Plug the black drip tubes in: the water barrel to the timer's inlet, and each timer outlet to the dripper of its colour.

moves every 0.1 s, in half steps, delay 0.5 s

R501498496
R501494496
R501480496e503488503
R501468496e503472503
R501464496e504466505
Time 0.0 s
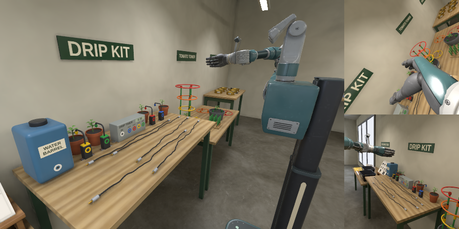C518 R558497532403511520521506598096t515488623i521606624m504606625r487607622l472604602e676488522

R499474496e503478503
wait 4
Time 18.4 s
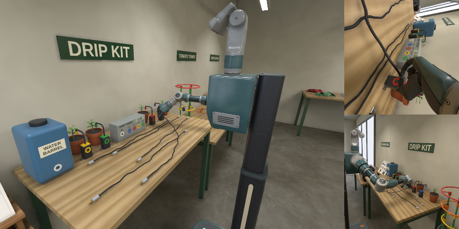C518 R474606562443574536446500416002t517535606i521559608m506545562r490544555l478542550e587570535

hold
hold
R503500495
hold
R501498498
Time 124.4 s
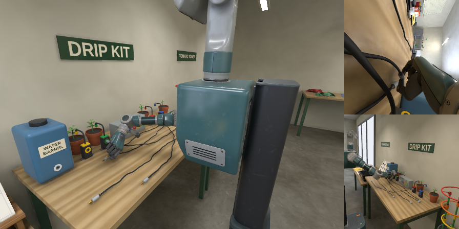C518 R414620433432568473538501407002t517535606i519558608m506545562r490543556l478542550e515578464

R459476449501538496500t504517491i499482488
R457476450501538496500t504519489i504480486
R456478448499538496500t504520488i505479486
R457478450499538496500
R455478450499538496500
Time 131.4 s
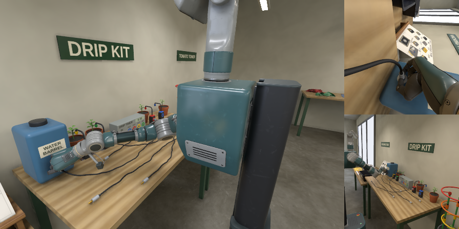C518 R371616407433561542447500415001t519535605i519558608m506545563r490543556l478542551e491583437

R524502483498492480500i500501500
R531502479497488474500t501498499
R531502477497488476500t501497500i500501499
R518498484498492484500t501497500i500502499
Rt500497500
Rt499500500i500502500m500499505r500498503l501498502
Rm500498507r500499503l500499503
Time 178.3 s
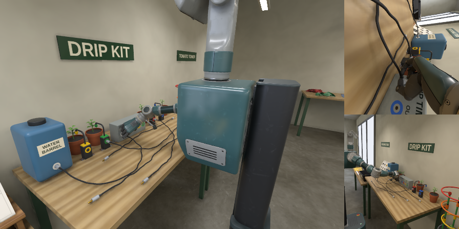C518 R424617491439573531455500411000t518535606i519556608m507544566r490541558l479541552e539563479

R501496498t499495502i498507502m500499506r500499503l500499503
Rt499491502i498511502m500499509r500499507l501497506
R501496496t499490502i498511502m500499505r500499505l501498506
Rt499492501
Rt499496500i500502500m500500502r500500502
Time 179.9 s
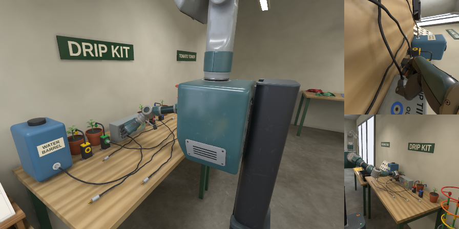C518 R424617491439573531455500411006t517531607i518562608m507543574r490540566l478539560e539563479

R494494500t501512493i502489494m500500497r500500497l501500498
R492492500t501509495i502491496m500500497r500500497l500500498
R492492500t500506497i501493498m500500497l500500498
R492492500500502500500t499503499i500496500m500500497r500501497l500500498
Rt499502499i500498500m500500497l500501498
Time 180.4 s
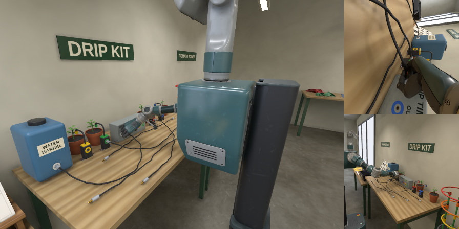C518 R424617491439573531455500411000t519542603i520553604m507543570r490540562l479539556e539562479

Rt499501500i500499501m500500497
R494494502t499501500m500501499r500501499
R498496499t499499500i500501501m500500502r500500501l500500501
R501498496t498497501i499504502m500500504r500499504l500499503
R502498493t498495501i499506502m499499508r500499508l500499507
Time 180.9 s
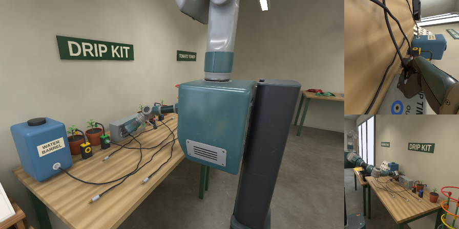C518 R424617491440574531454500411000t519542605i519552606m507543565r490540558l479539553e538562479

R504496493t498495501i499506501m499500509
Rt498495501r500501504
R503494495i500501500m500500502r500500502l501500502
R501496498m500500501
hold
hold
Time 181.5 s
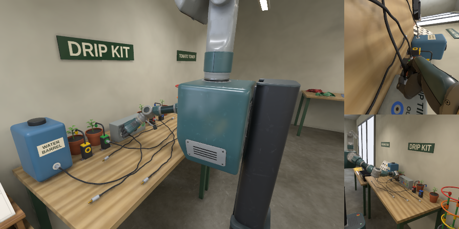C518 R424617491440573531454500411000t519538606i519556608m506543570r490540563l478539557e539562480

Rt499501500
hold
hold
R503498495t500501500
R506498492
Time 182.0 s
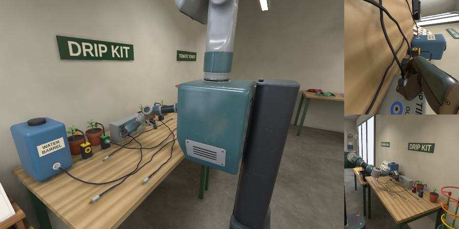C518 R424617491440573531454500411002t517534607i518559608m506543575r490540566l479539560e539562480

Rt500502500
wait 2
Rt501500499
hold
R498498499
R494498502
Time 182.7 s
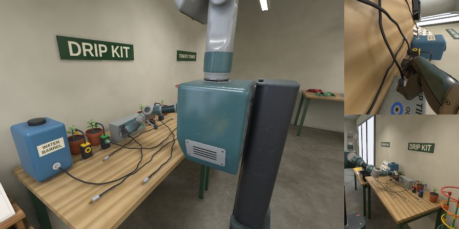C518 R425617490440573531454500411001t517535607i518559608m506543575r490540566l479539560e540562480

R491496505
R491494505
Rt498500501
R494496502
Rt497499502
hold
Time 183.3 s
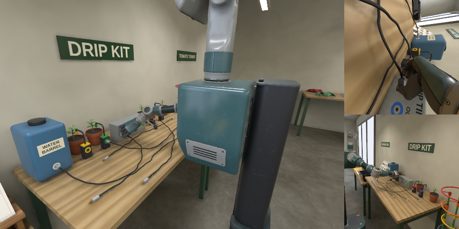C518 R424617490440574531454500411000t518536606i518559608m506543575r490540566l479539560e539562480

Rt496498502
R492496502t495498502
R488494503i500499499
R485492506
R483492507t494497502
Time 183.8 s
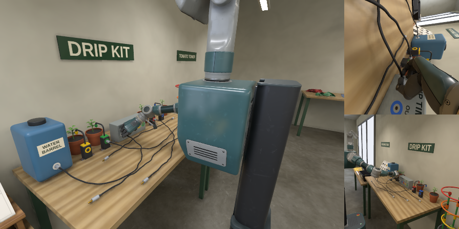C518 R424616491440574531454500411000t520537606i518559608m506543575r490540566l479539560e539562479

R485492506i499498500
Rt496501500i500497499m500500499l500500499
R487494506501500502500t498506498i501493497m500500497r500500497l500500498
Rt499510495i502489494l500500497
Rm500500497r500500497
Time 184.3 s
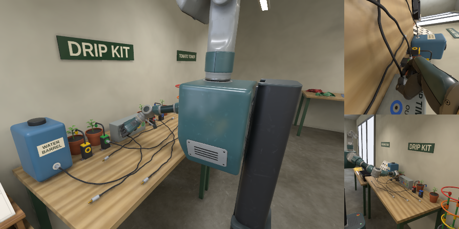C518 R424616491440574531454500411000t520537605i518559608m506543575r490540566l479539560e537562479

Rm500500497r500500497l501501497
R486492508499500502500t498509496i502491496m500500497r500500497
R484492509495500505500
R480492512501502502500m500500497r500500497l500500498
R479494512508502498500t497508497i500492497m500500497l500500498
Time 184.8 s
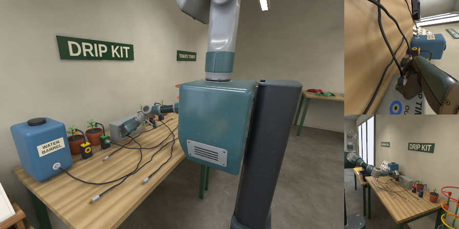C518 R423616491440574530455500411000t521537605i519557606m506543571r491540563l479539557e537562479

R479492512m500500497r499501497l500500498
Rm500500497l500501498
hold
hold
R480490516492502508500t497509496m500501499r500502499l500501499
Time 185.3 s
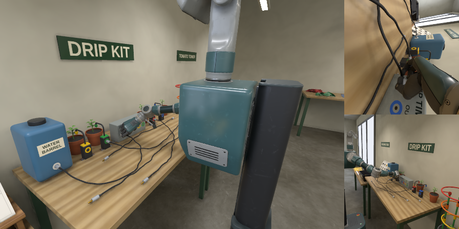C518 R423616492440574530455500411000t522537604i520557605m506543567r491540559l479540553e536563479

R480490516484502511500
R478490517499504504500
R476490517515504496500
R476490517510502499500e482484503
R476490519493502506500t496510496i501491498m500501499
R478490517490504507500t496510495i501491497
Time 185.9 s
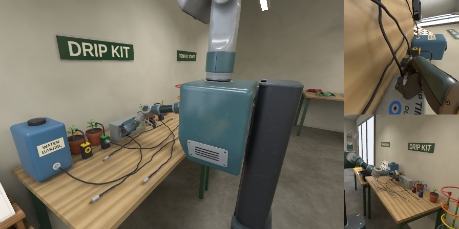C518 R423616491439574528456497410000t522538604i519557605m506544563r490542556l478542551e536564478

R481490514495504505500
R481490514
hold
R483490513t497510496i502491498r500501500
R493494506t496505498i501495500m500499503r500500502l500499501
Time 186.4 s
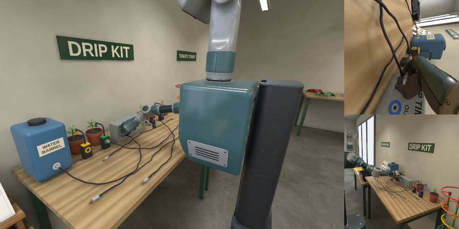C518 R422616492438574527456496410000t523538604i519557604m506545563r490542556l478542551e535563478

R503496497t495497502i499503502m500498507r500499504l501499503
R507490494502502499500t494491503i498508503m500500508r500499506l501497506
R509478493t495490503i498509502m500500509r500499504l501498507
R512458497506500498500t495490502m500500505
R516450498506500498500t496494500m500500503r500500502
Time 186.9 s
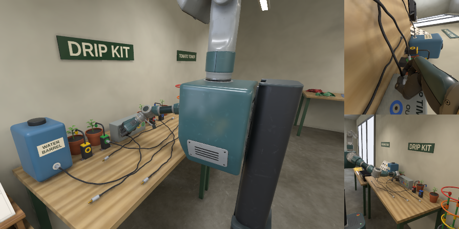C518 R422616492438573527455495411000t523538605i520557605m506545563r490543557l478542551e536564478

R518456497505500496500t500499499m500500501r500500502l500500501
R514468498503500497500t501502499r500500502
R508480500r500500502
R503490497
Rr500499501
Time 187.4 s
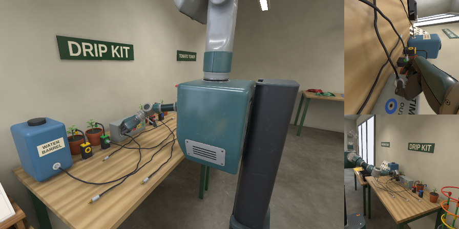C518 R424609492438573530455498411013t516526608i517566608m506544574r490541563l479539559e540560481

Rr500499501
hold
hold
R522492481500490500500t500498500i500502500
R541486461500480500500e535488505
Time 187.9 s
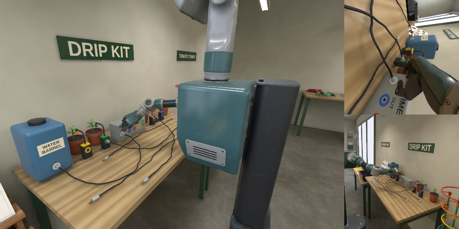C518 R426605492439573531455500411011t517528607i517566608m506544574r490540566l479539559e543557482

R544486434501472502500i500501500
R531490410501464502500
R512498393499462502500
R496502389498462501500
R489504387498462501500
R489504387500462500500e461514494
R491504386501462502500e459512493
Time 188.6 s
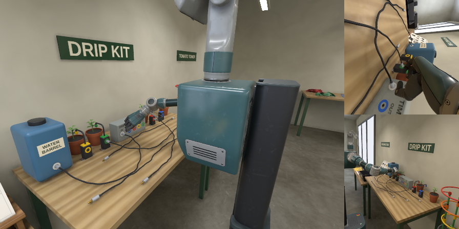C518 R433603482435573522468500405014t517527607i517568608m506544574r490540566l479539559e549555482

R491502386499464502500e454514490
R492502388498464501500
R490504389498464501500
R489504387501462502500
R489504387501462502500e433518477
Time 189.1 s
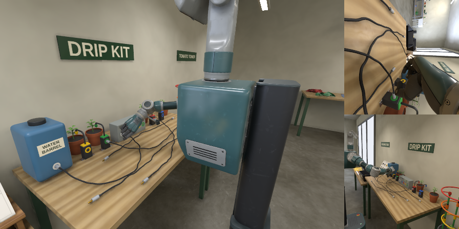C518 R432604454431572499502500400014t517527607i517568608m506544574r490540566l479539559e541559481

R489502387501462502500e430514474
R490502389498464501500e426516467
R489504387498464501500e425516461
R489504387500464500500
R487504387501464502500
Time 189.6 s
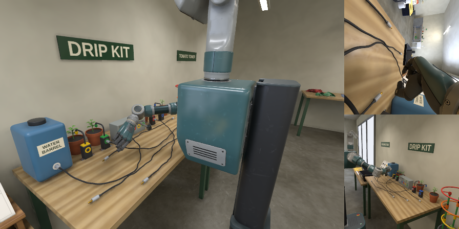C518 R429605424434571476534500406014t517527607i517568608m506544574r490540566l479539559e526564476

R488502391501464502500
R491502407499470502500e433506446
R492502427500476500500e448500456
R497502453500484500500e464500468
R500502469500490500500
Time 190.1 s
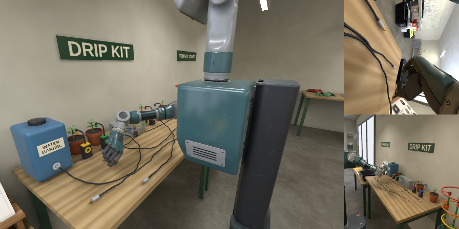C518 R427606395445571456562499422014t517527607i517568608m506544574r490540566l479539559e507568465

R500500484
R499500490
hold
hold
hold
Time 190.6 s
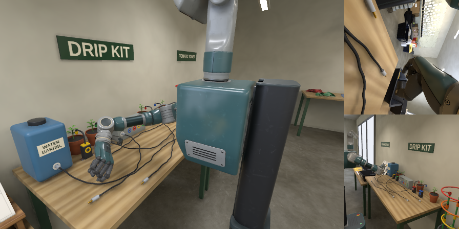C518 R425607376455570444578500437014t517527607i517568608m506544574r490540566l479539559e495569455

R501522496500498500500
R500546494
R502562491
R500562494501500502500
R503554495e503520487
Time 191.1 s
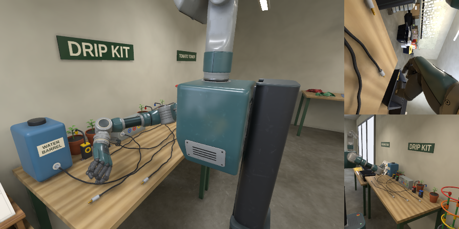C518 R425607374456570444578500438014t517527607i517568608m506544574r490540566l479539559e494569455

R501542498e501512489
R501530498e500510492
R501526498e500510492
R501518498
R499514498
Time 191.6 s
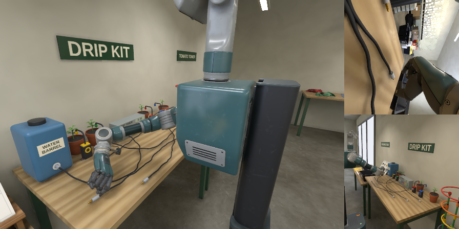C518 R425621373456569443579500439014t517527607i517568608m506544574r490540566l479539559e495576451

hold
R501504498
hold
hold
R501506498
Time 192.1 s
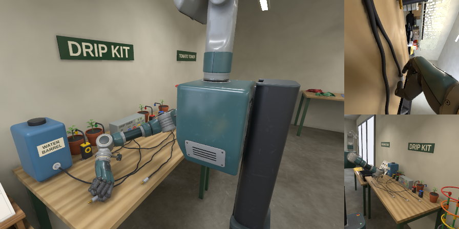C518 R425627373456569443579500439014t517527607i517568608m506544574r490540566l479539559e495578449

R501508498
hold
R501508498t501499500
hold
R501508498i500500501
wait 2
R500506492t502500501
R498506486
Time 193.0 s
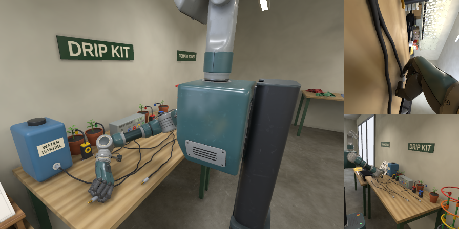C518 R425628373456569443579500439014t517526606i517567607m506544574r490540566l479539559e495578449

hold
Ri499502502
Rt501499502
hold
Rt501502501i500498501
Rt501504501i501495501
Rt501505500i501495500
Ri501495500
Ri500495500
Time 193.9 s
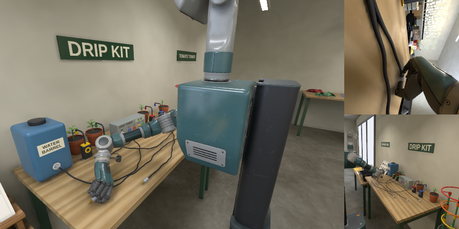C518 R424627372456570443579500439013t517527606i517567608m506544574r490540566l479539559e495578448

Rt500502500
Rt500502500i500495500
Rt500503500
Rt500498500i500498500
Rt501506497i501493497m500500499r500500499l500500499
Rt502514492i503486492m500500497r500500497l501500498
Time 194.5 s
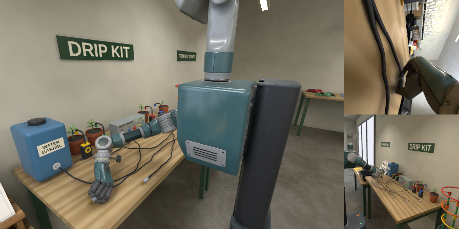C518 R425627371456569443579500439006t517532606i518561607m506544574r490540566l479539559e495578448

Rt503520489i504481488l501500497
Rm500500497r500500497
Ri503480488m500500497r500500497l501500497
Rt503519489m500500497r500500497
Rm500500497r500500497l500500498
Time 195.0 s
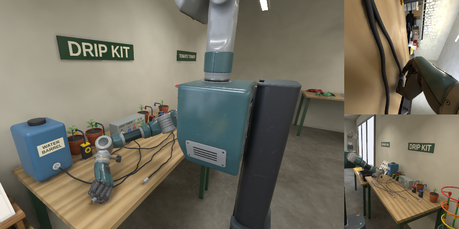C518 R425627371456569443579500439003t517534605i518560607m506544574r490540565l479539559e495578447

Rm500500497r500500497l500500498
R500504500500502500500
R501482504501508502500m500500497r500501498l500501498
R501456510499518502500
R507434533495526505500t502518489i504482488m500501497r499501498e543478558
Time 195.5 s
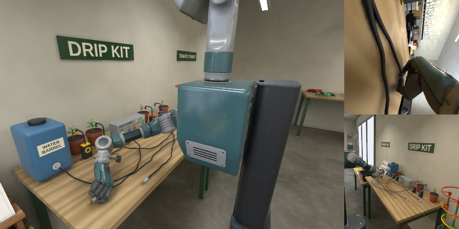C518 R425627371456569443579500439002t517534606i519560607m506544568r491540560l479539554e495578448

R513434561495532505500t501515491i503485491r499501499l500501499
R516450587496534507500t501513492i503487492r499501499
R517468597495532505500t501512493i503488493r500501499l500501499
R516482603495530505500t500509494i501490494r500501499l500501499
R516484601495530505500t500507496r500502499e581486546
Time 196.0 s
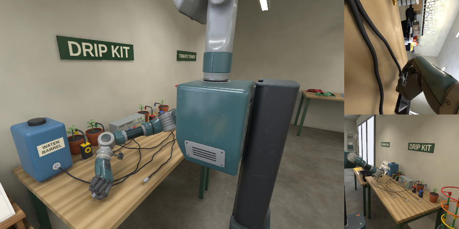C518 R424620375449568447572500431003t518534607i518559608m506544564r490541557l479540552e499576454

R515486604497530505500t501507497e580482542
R515488604499532502500i502491495e576482535
R515494604499532502500i502491495e574486527
R515496604501532502500e569482524
R516498603500532500500e564482520
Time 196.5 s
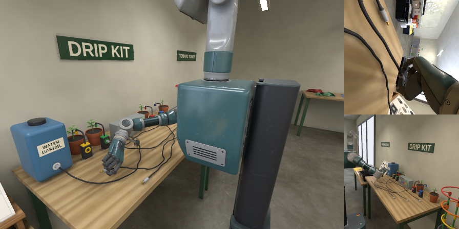C518 R428611400432563462549500413003t517534606i519559608m506545563r490542556l478542550e520573470

R515498604500534500500t501510495i501490494e561480516
R515500604500534500500t501509496i501491495
R515500604502532499500
R514502602502532499500
R512504603500532500500
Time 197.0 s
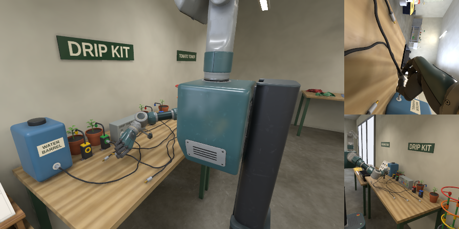C518 R431609429423562482523500403003t518534606i519559608m506545563r490543555l478542550e539568477

R513506604499532496500e529482506
R513506604499532490500
R511508605498532486500t501510495i502490494
R510512603496530485500t501509496i502491495
R510512603495530483500
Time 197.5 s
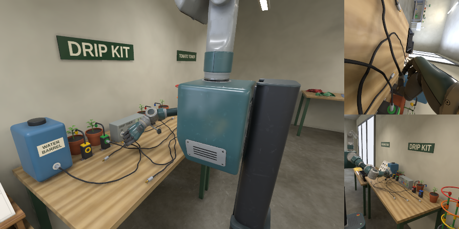C518 R435610457421562505494500400003t518534606i518559608m506545563r490543555l478542550e551564479

R510510601495530483500e485488504
R499512592496530485500e472492504
R487512578496526487500e461498501
R479510552497520490500t501511494i502489493e459500501
R478504527500512494500t501513493i502487492e466500499
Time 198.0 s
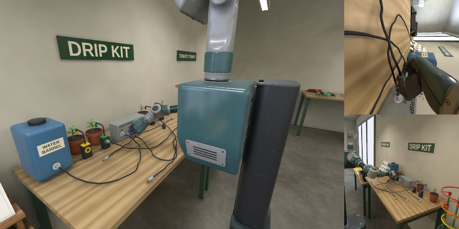C518 R438613486433571522467499406003t518534606i519559608m506545563r490543555l478542550e553560481

R486502508501506496500t502515492i503485491
R490500503501504498500t501511494i502489493m500501499
R496500501t501509496i502491495
R498500499
R499498498500500500500
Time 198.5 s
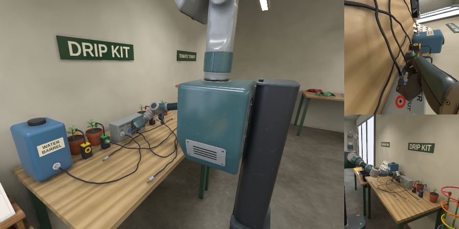C518 R435616504446578532449499414003t518534606i518559608m506545563r490543555l478542550e545559481

hold
hold
R501498496
hold
R496498501499494498500
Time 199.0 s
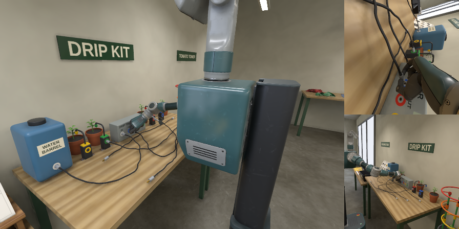C518 R434616505448579533447500415004t518534606i519559608m506546562r490543555l478542550e543559481

R489498505499490498500
R487496506
R488496503
R492496502
R494498502
R495498504
R494498502
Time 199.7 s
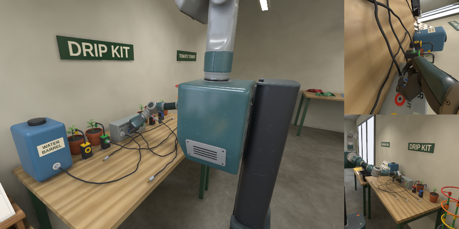C518 R432616506447579530451500413004t518534606i519559608m506546562r490543555l478542550e539560480

R494496502
Rt500511494i502489493m500499501
Rt500513493i502487492l500500501
R496496501500500500500t501515492i503485491
Rt501517490i504484489
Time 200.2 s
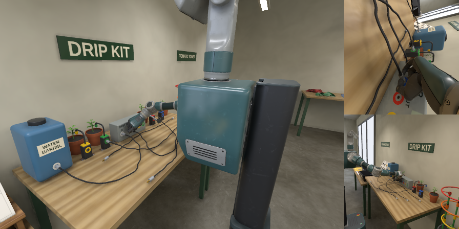C518 R430616507447579530451500413004t518534606i519559608m506546562r490543555l478542550e536560480

Rt501519489i504482488
R496496501501500502500t502523485i505479484
R495496504504500507500t503525483i506476482
R491496505507500510500t503527482i506475481
R490494507510502514500
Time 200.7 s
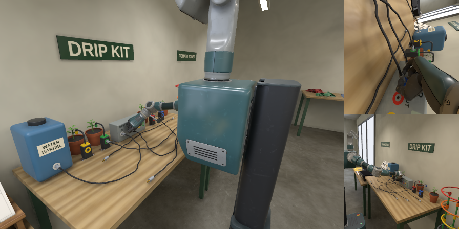C518 R430616507447579530452500413003t518534606i518559607m506545563r490543556l478542551e536560480

R490494509511502516500t501527481
R492494508
hold
hold
R498496501t499514492i503485492
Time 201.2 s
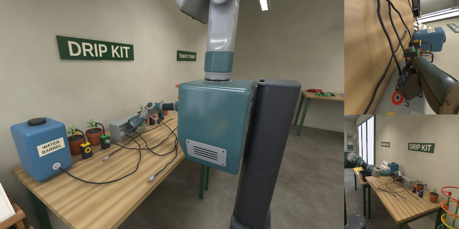C518 R429616507442575532452500412002t522535607i518559607m506545563r490543556l478542551e537562479

R503498497t500499500i500499500
R514500490500498500500i500501500
R522502483498496499500t500498500i500502500
R530502479497496497500t501498499i500502499
R530502479496496495500i500502500
Rt500499500r500500501
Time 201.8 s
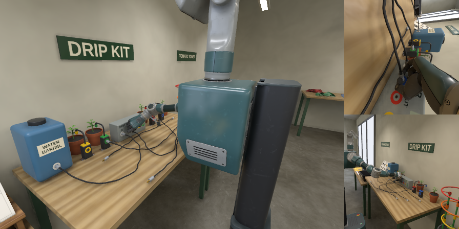C518 R428616508439571535452501413002t522535607i518559608m506545563r490543556l478542551e539563479

R506500492t498499500m500499505r500499502l500500503
Rt497499500m500498507r500498506l500499504
Rt497499500m500498508r500499503l501498506
Rt497499500m500500506r500498506l501499503
Rt498500500m500501504
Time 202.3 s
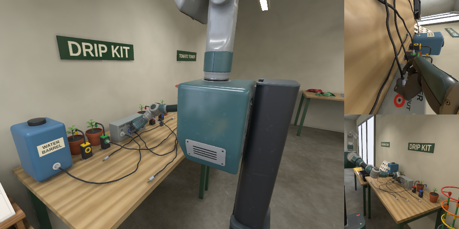C518 R434617504439573531454500411007t522532606i518563608m506545563r490543556l478542551e544562480

Rt499503500i500497500m500501503r500499505l501499503
R501496498t500503499i500497499
Rt501510496i502491496m500500499r500500499l500500501
Rt499503500i500498500m499500500r500500501l500500501e497494503
R499496496t500505498i501494498m500500499r500500499l500500499
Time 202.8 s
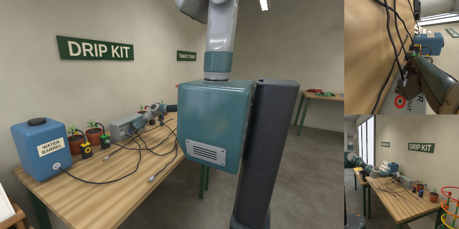C518 R434617504439573531454500411007t518531606i518563608m506543573r490540563l478540557e545562480

R498496499t501512494i502487493m500500497r500500497l500500498
R494496502t503518489i504482489r500500497l501500497
R490496503t502515491i503485491m500500497r500500497l501501497
R487494506t501510494i502488494m500500497r500500497
Rt499506498i501494498m500500497l500500498
